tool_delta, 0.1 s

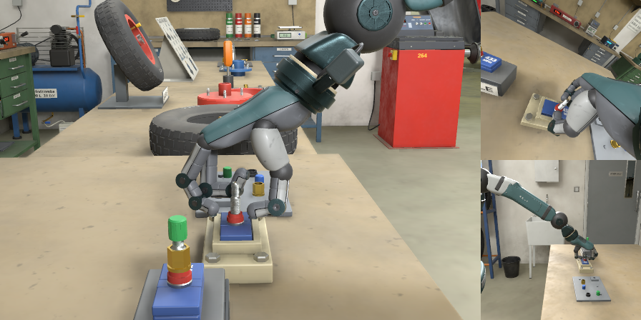R -9 202 508, -6 97 -23, -97 0 26, 16, tips 17 25 107, 17 69 108, 6 43 74. Camera 240, 0 26 96, 100 1 0

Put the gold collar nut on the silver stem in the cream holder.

R503500487500500500501t500500500i500500500m500500500
